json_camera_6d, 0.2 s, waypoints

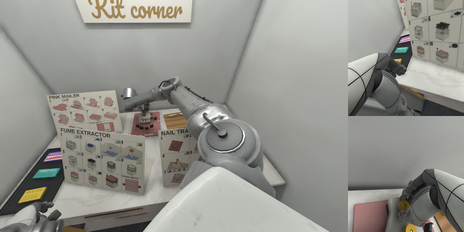R -243 -48 951, -2 75 66, 53 -55 64, 18, tips 16 33 134, 26 66 136, 6 68 135, -11 46 60. L -412 356 392, 0 75 66, 80 40 -45, 104, tips 9 10 133, 25 -112 135, 6 -113 135, -11 -113 131. Base. Head -53 41. Camera 660, 0 -75 -66
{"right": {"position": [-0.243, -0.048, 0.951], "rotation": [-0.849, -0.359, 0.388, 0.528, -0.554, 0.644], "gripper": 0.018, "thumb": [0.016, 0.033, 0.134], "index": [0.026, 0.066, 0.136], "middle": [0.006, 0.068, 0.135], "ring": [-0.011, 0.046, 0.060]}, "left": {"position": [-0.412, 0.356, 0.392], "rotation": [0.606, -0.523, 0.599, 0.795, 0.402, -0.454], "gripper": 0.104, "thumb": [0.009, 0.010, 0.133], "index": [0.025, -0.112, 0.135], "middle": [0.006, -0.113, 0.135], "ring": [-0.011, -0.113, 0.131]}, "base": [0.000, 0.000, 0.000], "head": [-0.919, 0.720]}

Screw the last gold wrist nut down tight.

{"right": {"position": [-0.242, -0.048, 0.950], "rotation": [-0.644, -0.504, 0.575, 0.765, -0.426, 0.484], "gripper": 0.003, "thumb": [0.016, 0.047, 0.130], "index": [0.024, 0.058, 0.133], "middle": [0.006, 0.063, 0.133], "ring": [-0.011, 0.046, 0.060]}, "left": {"position": [-0.412, 0.356, 0.392], "rotation": [0.607, -0.524, 0.598, 0.795, 0.401, -0.455], "gripper": 0.104, "thumb": [0.009, 0.010, 0.133], "index": [0.025, -0.112, 0.135], "middle": [0.006, -0.113, 0.135], "ring": [-0.011, -0.113, 0.131]}, "base": [0.000, 0.000, -0.001], "head": [-0.917, 0.721]}
